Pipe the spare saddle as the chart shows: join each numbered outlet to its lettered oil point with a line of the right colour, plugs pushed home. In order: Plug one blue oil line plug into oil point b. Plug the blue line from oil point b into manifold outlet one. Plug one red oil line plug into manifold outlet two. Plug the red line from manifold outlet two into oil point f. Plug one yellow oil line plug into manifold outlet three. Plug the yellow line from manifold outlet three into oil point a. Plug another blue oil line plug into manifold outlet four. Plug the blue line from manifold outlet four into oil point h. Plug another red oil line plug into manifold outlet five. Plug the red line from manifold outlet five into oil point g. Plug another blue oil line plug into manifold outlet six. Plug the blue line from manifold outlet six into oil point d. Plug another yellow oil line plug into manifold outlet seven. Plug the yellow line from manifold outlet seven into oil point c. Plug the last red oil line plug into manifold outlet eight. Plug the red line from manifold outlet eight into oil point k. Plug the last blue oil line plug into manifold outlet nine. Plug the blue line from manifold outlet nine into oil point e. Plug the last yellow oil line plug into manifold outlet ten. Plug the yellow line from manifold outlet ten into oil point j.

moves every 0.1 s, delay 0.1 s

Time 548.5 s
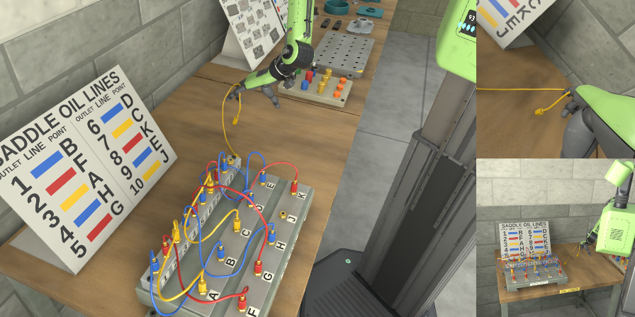C541 R519661495503598517404498529096t500482618i525635606m504599626r486614619e552554522

hold
Ri501504495m500496500r501495502
Ri502507493m500484500r501486504
Ri502507492m499487501r500484504
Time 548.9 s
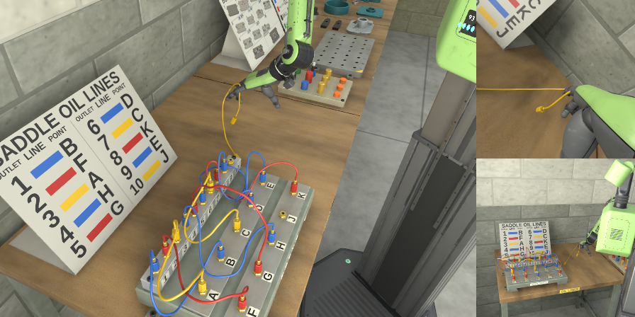C541 R519661495503598517404498529096t500482618i525637604m504596626r487611620e552554522

Ri501505494m499484498r497483503
Ri500503496m500484497r496483502
Ri500505494m501484496r498483501
Rm501485495r500484500
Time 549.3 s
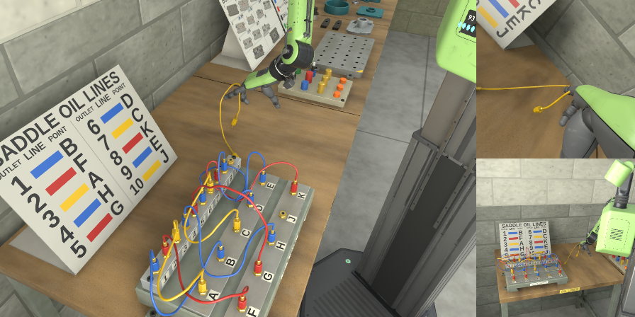C541 R519661495503598517404498529096t500482618i527642600m504575624r484589624e552554522

Rm501486494r502484498
Ri500501499m500486493r502484497
Rm500487493r502485496
Rm500488492r502485495
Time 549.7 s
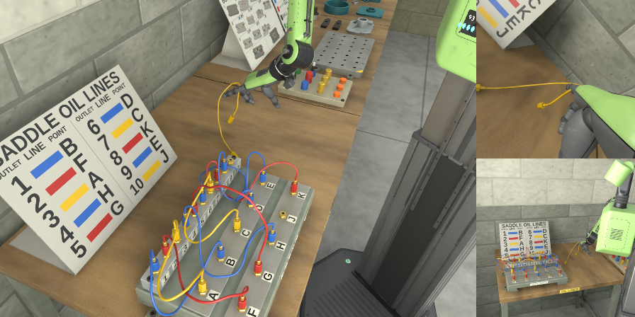C541 R519661495503598517404498529096t500482618i527646595m505557616r486568622e552554522

Rm500488491r502486494
Rm500489491r502486493
Rm500490490r502487493
Rm500491489r502488492
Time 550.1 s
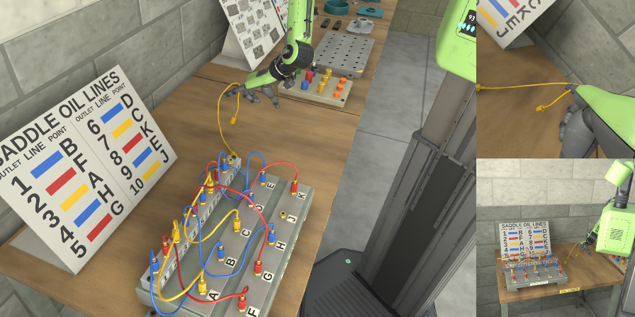C541 R519661495503598517404498529096t500482618i527645595m505542606r488550614e552554522

Rm501492489r502488491
Rm501493489r501489490
Rm500494488r500490490
Rm500495488r501491489
